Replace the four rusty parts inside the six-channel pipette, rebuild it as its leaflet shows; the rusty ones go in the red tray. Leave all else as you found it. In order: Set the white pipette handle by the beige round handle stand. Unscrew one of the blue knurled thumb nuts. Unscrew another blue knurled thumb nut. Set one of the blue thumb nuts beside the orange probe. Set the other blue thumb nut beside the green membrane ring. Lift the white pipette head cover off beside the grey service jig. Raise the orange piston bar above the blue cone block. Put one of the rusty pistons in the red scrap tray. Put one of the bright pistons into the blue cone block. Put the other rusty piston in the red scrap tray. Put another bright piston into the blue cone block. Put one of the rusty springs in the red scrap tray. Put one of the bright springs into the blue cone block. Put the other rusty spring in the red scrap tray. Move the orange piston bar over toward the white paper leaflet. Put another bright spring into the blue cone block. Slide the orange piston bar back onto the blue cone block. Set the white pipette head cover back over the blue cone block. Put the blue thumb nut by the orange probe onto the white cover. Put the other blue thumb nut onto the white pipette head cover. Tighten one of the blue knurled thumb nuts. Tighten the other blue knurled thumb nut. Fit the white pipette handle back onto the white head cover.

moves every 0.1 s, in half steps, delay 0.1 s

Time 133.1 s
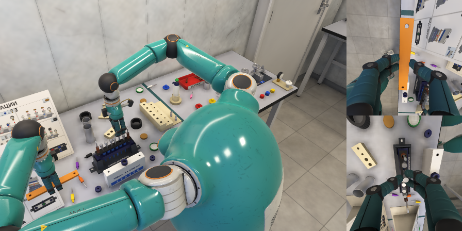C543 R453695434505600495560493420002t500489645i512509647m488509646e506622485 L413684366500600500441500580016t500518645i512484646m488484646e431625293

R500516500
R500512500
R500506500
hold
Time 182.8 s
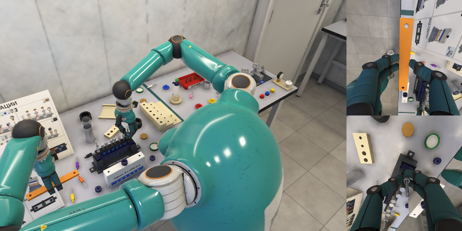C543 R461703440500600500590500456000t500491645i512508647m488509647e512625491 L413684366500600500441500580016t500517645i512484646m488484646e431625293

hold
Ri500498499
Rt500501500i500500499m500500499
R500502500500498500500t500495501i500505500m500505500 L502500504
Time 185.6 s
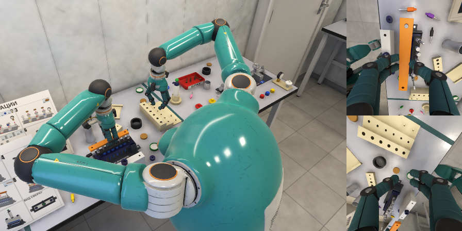C543 R492684469500600500590500456022t500480646i512520646m488519646e554613509 L448687418500600500440500580016t500517645i512484646m488484646e421634349

L502498535499502503500
L501498533
L499500534
L498502532
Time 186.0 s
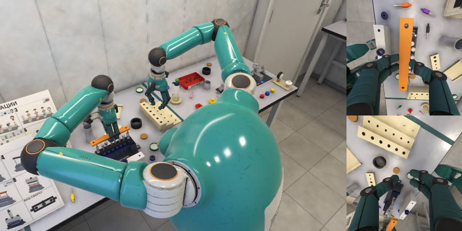C543 R492684469500600500590500456022t500480646i512520646m488519646e554613509 L448687426499600499441500581016t500517645i512484646m488484646e423634357

L501510524
L502520513
L500522504500502500500
L498516501
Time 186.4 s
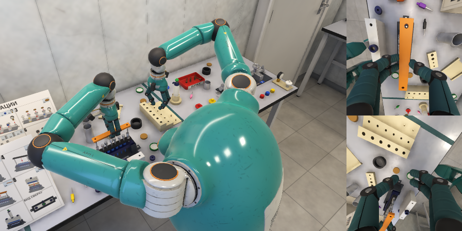C543 R492684469500600500590500456022t500480646i512520646m488519646e554613509 L448690430499600499441500581016t500517645i512484646m488484646e424636360

hold
hold
hold
L500500500
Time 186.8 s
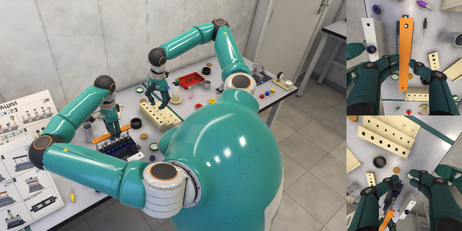C543 R492684469500600500590500456022t500480646i512520646m488519646e554613509 L448691430499600500442500581016t500517645i512484646m488484646e424636360

L500502500
L500504500
L500506500
L500508500
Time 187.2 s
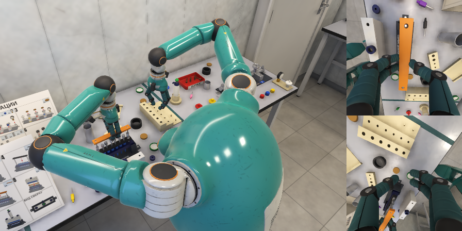C543 R492684469500600500590500456022t500480646i512520646m488519646e554613509 L448692430499600500442500581016t500517645i512484646m488484646e424637360

L500508500
hold
hold
hold
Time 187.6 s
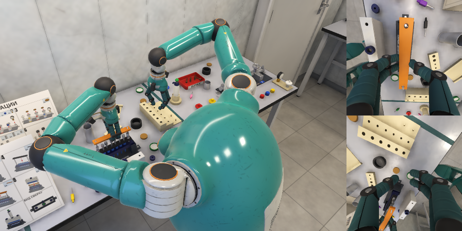C543 R492684469500600500590500456022t500480646i512520646m488519646e554613509 L448693430499600500442500581016t500517645i512484646m488484646e424637360

L500510500
L500518500
L500522500
L500518500
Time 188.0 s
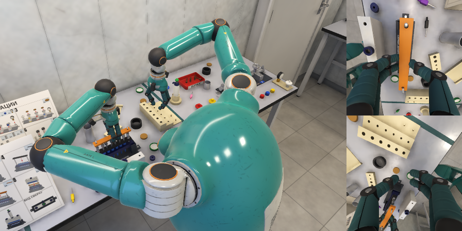C543 R492684469500600500590500456022t500480646i512520646m488519646e554613509 L448696430499600499442500581016t500517645i512484646m488484646e424639359

L500514500
L500512500
hold
hold
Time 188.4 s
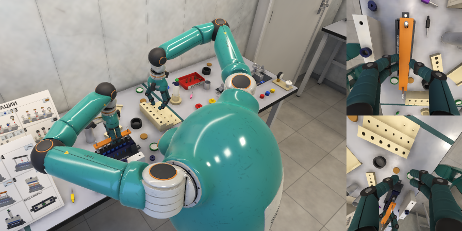C543 R492684469500600500590500456022t500480646i512520646m488519646e554613509 L448698430499600500442500581016t500517645i512483646m488484646e424640359

hold
Lt500488495i500509497m500509497
L500500500500498500500t500496499i500503499m500503499
Lt500501500i500499500m500499500
L500498500t500502500i500498500m500498500
L500486500t500503500i500497500m500497500
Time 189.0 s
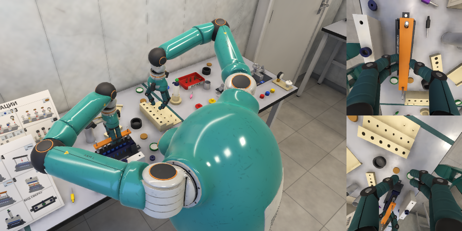C543 R492684469500600500590500456022t500480646i512520646m488519646e554613509 L448698430499600500441500581020t500519645i512482646m488482646e424640359

L500472500t500504500i500496500m500496500
L501458497t500506500i500494500m500494500
L504448491
L510444475
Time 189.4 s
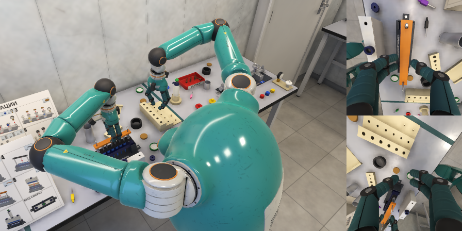C543 R492684469500600500590500456022t500480646i512520646m488519646e554613509 L448691430499600500441500581030t500524645i512477646m488477646e424636359

L517448458
L527470437
L531500424
L527530428
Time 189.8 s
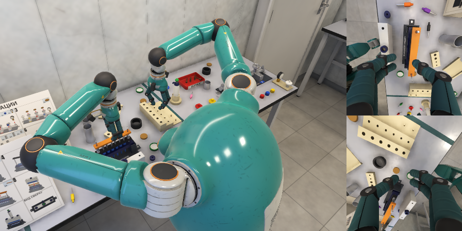C543 R492684469500600500590500456022t500480646i512520646m488519646e554613509 L453683419499600500441499581033t500526645i512475647m488475646e421632349

L520546443499498498500
L517550458
L513548469499500498500
L508540480
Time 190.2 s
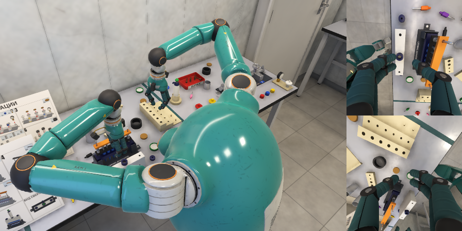C543 R492684469500600500590500456022t500480646i512520646m488519646e554613509 L457692407499600500440500580033t500526645i512475647m488475646e420638341

L504530489
L501516497
L500506500
hold
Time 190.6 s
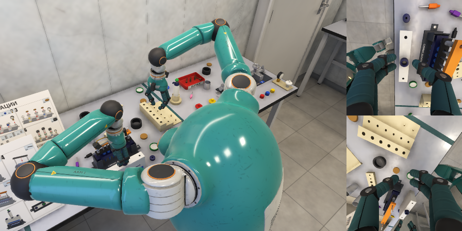C543 R492684469500600500590500456022t500480646i512520646m488519646e554613509 L458697405500600500440500580033t500526645i512475647m488475646e420641340

hold
hold
L509506509t500506500i500494500m500494500
L517514516
L520524517
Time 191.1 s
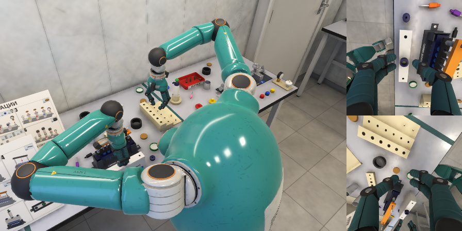C543 R492684469500600500590500456022t500480646i512520646m488519646e554613509 L460699407500600500440500580041t500530645i512471647m488471647e420642343

L516534514
L511544508
L504546503
L499544498
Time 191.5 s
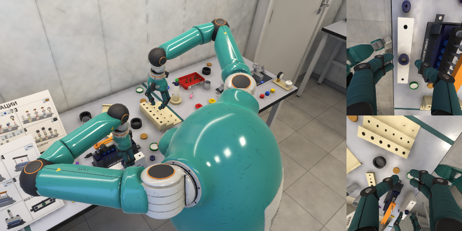C543 R492684469500600500590500456022t500480646i512520646m488519646e554613509 L463708409500600500440500580045t500532645i512469647m488469647e422648346

L498536501
L500528500
L500520500
L499512498
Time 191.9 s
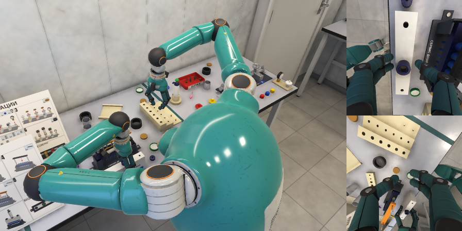C543 R492684469500600500590500456022t500480646i512520646m488519646e554613509 L462714409500600500440500580045t500532645i512469647m488469647e422652345

hold
L500500500
hold
Lt500496500i500504500m500504500
Lt500495500i500505500m500505500
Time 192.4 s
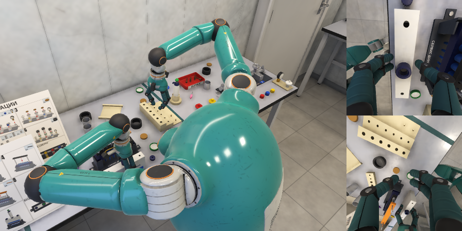C543 R492684469500600500590500456022t500480646i512520646m488519646e554613509 L462715409500600500440500580042t500530645i512471647m488471647e422652345

Li500505500m500505500
Lt500495500i500505500m500505500
Lt500495500i500505500m500505500
Li500505500m500505500
